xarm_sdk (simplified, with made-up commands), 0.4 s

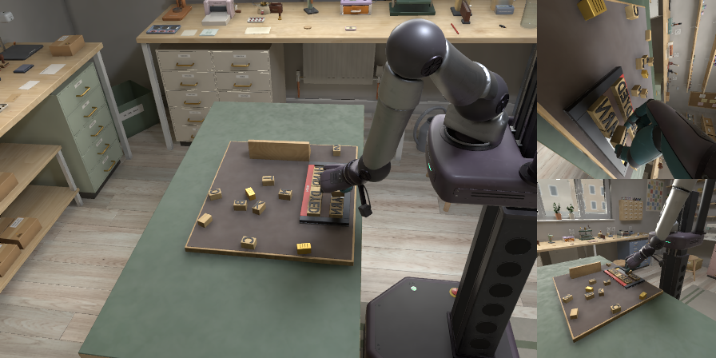R 378 -4 66, -10 -65 -76, 99 1 -14, 19, tips 15 23 125, 15 69 125, 6 45 62, -10 43 56, -22 42 51. Base. Camera 336 1000 901, 18 -77 -62, -98 -18 -7
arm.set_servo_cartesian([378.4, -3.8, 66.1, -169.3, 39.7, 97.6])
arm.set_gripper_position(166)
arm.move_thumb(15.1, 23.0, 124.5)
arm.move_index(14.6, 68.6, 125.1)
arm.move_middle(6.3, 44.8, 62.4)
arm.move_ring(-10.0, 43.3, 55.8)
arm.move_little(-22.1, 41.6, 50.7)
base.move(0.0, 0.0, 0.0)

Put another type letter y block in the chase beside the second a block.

arm.set_servo_cartesian([379.6, -1.8, 63.1, -168.7, 41.1, 98.0])
arm.set_gripper_position(28)
arm.move_thumb(16.0, 38.1, 121.3)
arm.move_index(16.2, 54.2, 122.2)
arm.move_middle(6.3, 44.8, 62.3)
arm.move_ring(-10.2, 43.5, 55.7)
arm.move_little(-21.7, 41.6, 50.7)
base.move(-0.1, -0.1, 0.0)
